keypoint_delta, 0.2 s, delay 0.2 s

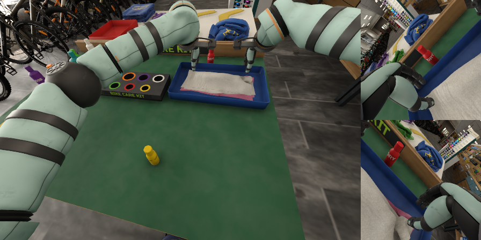R 217 302 460, 1 100 3, 22 -3 97, 29, tips 13 19 105, 18 60 105, 3 61 105. L 30 303 501, 1 100 3, -22 3 -98, 31, tips 12 -18 105, 18 -61 105, 3 -61 105. Base. Camera 358, -7 79 61, 100 9 0

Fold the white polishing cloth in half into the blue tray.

R497458485497500493500500509t500496500i500504500m500504500 L497458485499501495502500508t500504500i500496500m500496500 B500500500
